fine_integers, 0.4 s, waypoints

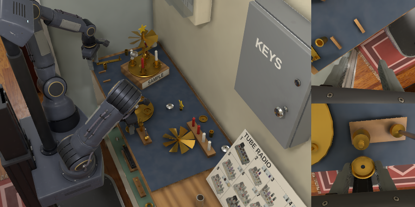R 329 -39 66, -1 -1 -100, 0 -100 1, 39. L 296 380 136, 0 0 -100, -64 -77 0, 51. Base. Camera 34 -1103 1386, 26 64 -73, 92 -40 -3
32878,-3919,6602,31328,-40,-111,3900,29586,38032,13608,-29496,10727,-17,5146,0,0,0

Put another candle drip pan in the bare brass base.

35582,3728,6818,31351,-39,-2,3147,29602,38080,13598,-29498,10730,-22,5146,-3,4,1
